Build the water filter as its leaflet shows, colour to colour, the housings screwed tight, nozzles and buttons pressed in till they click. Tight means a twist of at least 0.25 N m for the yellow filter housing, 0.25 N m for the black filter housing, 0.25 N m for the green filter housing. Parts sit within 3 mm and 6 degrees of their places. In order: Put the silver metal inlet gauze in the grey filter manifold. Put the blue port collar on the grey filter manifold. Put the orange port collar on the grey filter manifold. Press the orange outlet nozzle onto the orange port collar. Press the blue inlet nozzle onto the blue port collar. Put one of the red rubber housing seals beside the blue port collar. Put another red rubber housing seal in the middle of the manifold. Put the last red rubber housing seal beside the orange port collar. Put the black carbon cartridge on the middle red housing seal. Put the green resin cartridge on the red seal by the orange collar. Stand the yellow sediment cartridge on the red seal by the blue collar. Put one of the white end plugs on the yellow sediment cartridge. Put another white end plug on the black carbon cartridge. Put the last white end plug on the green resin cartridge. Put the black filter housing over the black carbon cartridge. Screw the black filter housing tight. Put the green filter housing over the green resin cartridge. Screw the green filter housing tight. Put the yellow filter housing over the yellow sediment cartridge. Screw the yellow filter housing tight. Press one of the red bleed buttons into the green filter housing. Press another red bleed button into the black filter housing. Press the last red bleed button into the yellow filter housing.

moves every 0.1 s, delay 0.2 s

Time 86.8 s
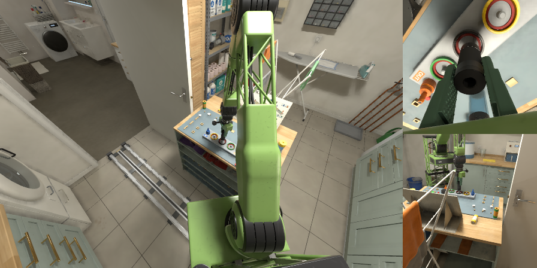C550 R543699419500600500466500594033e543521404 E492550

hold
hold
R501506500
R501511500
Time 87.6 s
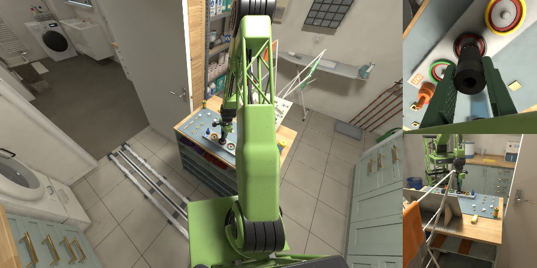C550 R543706419500600500466500594033e543526408 E492550

R500508500
hold
hold
R500501500500500500514
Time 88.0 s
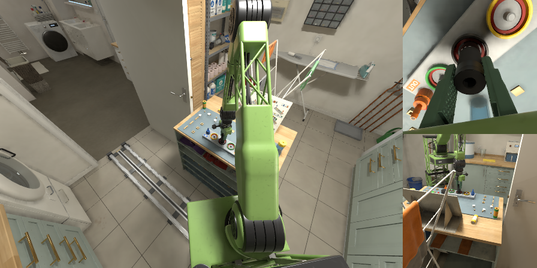C550 R543708419500600500466500594033e543530410 E492550

R500500500
R500499500
R500495500
R500486500
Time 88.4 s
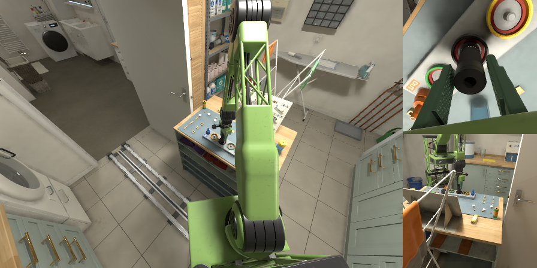C550 R543708419500600500466500594047e543529410 E492550

R500477500
R499471504
R497472511
R491482528500499500500
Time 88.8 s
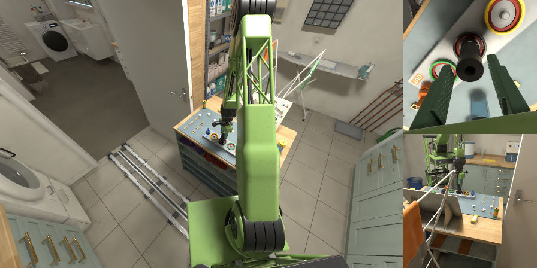C550 R542698421500600500466500594047e543522404 E492550

R486493544500497500500
R483500556500497500500
R482502560500497500500
R482504561500497500500
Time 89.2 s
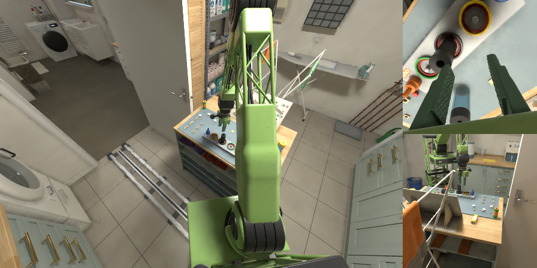C550 R538695437500600500463500593047e539521403 E492550

R482505562500497500500
R481505562501496500500
R481504561501496500500
R482505561501497501500
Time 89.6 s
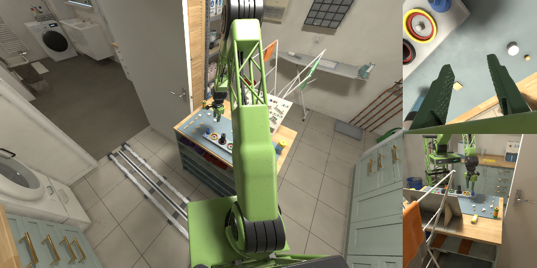C550 R529696467500600499457501590047e534530410 E492550

R482505562501497501500
R481505561501497500500
R481505561501497500500
R482505561501496500500
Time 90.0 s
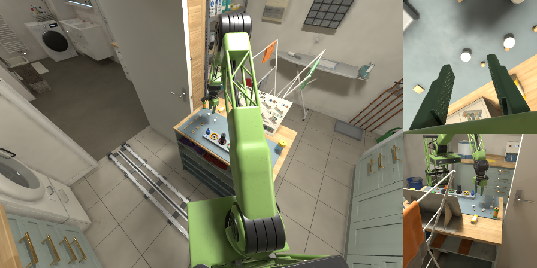C550 R522698490500600499454501589047e529544419 E492550

R482504562501496500500
R482505561501497500500
R483505558501497500500
R486504548
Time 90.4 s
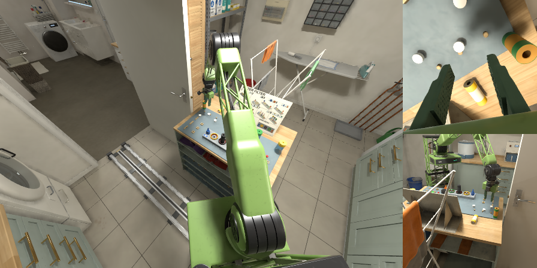C550 R514700516500600499449501586047e525562428 E492550

R489503535501498500500
R494502519
hold
hold
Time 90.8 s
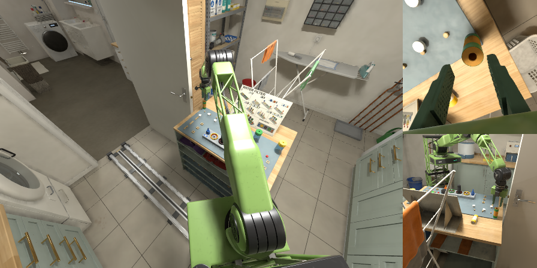C550 R510701531500600499447501585047e523577434 E492550

hold
hold
hold
R500509499
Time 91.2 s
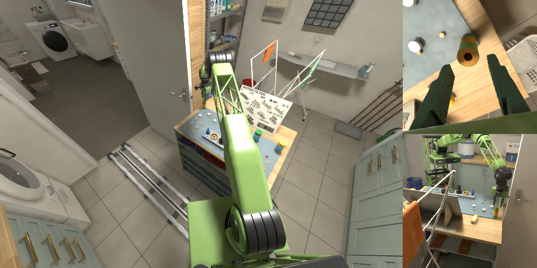C550 R510701531500600500447500585047e523577434 E492550

R499519498
R499526498
R500525499
R500523500
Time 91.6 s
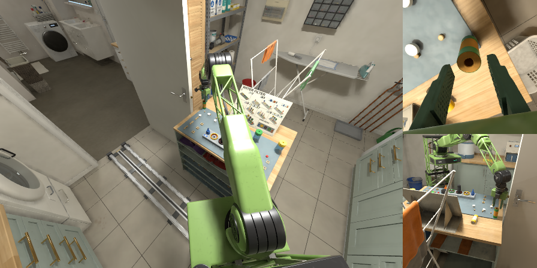C550 R509708531500600500447500585047e522581435 E492550

R500519500
R500511500
hold
hold
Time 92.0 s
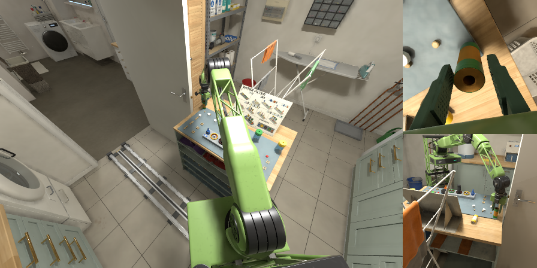C550 R509715531500600500447500585047e522587437 E492550

R500500500500500500460
R500500500500500500460
R500500500500500500460
R500500500500500500463
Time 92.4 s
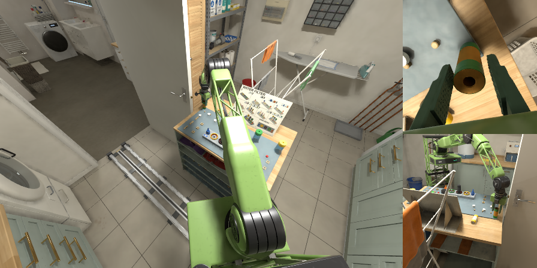C550 R510716531500600500447500585037e522587437 E492550

hold
hold
R500498500
R500487499
R501474496
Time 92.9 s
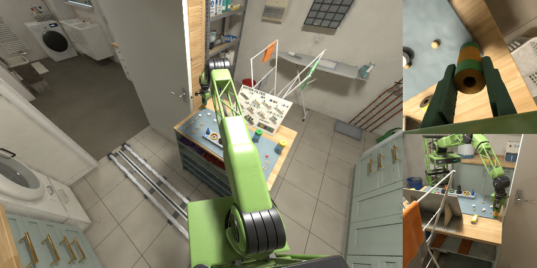C550 R510715531500600500447500585032e522586437 E492550

R507465483
R513464469
R518470456
R520479448
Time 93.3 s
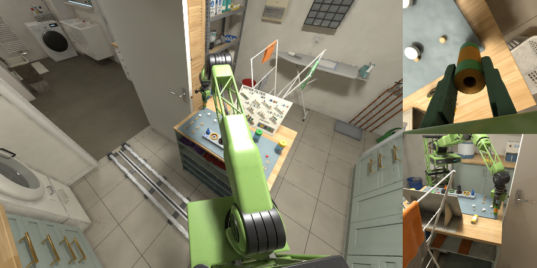C550 R512705526500600500447500585032e524570431 E492550

R522487444
R523489443
R523490443
R522490443
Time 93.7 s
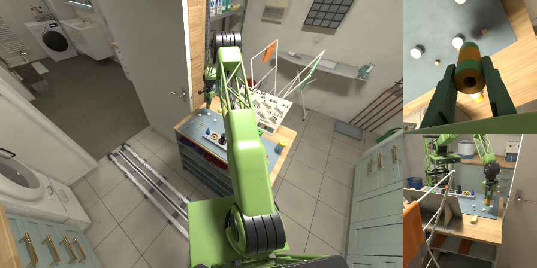C550 R520696504500600501447499585032e529548421 E492550

R522490443
R523491443
R524491443
R523491443
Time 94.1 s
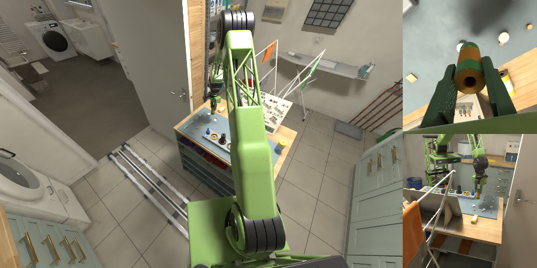C550 R529692479500600501447499585032e535532412 E492550

R522491443
R523491444
R523491444
R523491443
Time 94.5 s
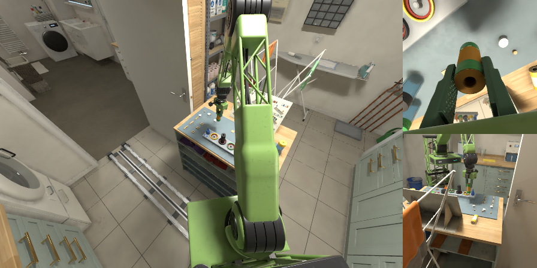C550 R539688455500600501447500585032e542520402 E492550

R523491443
R522492444
R522497444
R522505446
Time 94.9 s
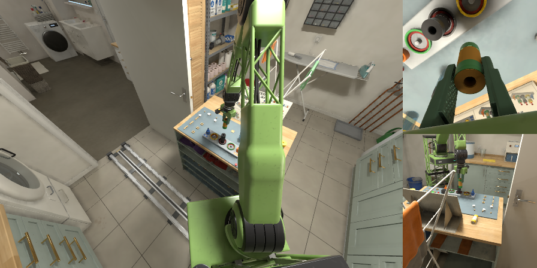C550 R549684431500600501447500585032e549510393 E492550

R518520456
R512533469
R506535484
R502528495
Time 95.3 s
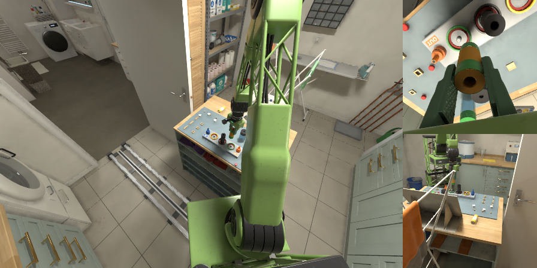C550 R557692409500600500447500585032e556513396 E492550

R500515499
hold
hold
hold
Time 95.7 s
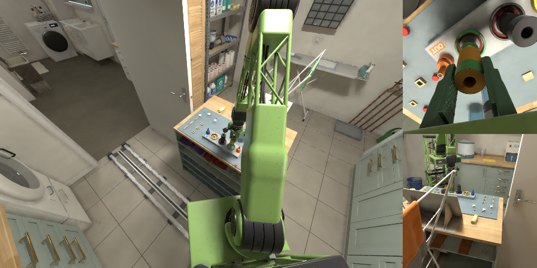C550 R558699407500600500447500585032e557520402 E492550

R500506501
R501511501
R501515501
R500515501
